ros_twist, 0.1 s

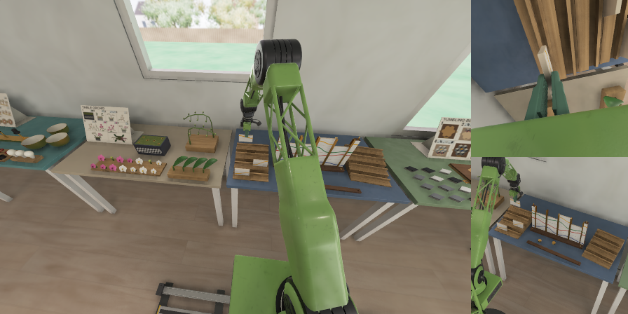R 935 227 905, 0 0 -100, -100 -1 0, 10. Base. Camera 21 204 1588, 71 8 -70, 11 -99 0

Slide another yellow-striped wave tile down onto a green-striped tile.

twist: {linear: {x: -0.029, y: -0.162, z: 0.165}, angular: {x: 0.00, y: 0.00, z: 0.00}}
gripper: {position: 0.007}
cmd_vel: {linear: {x: 0.000, y: 0.000}, angular: {z: 0.00}}
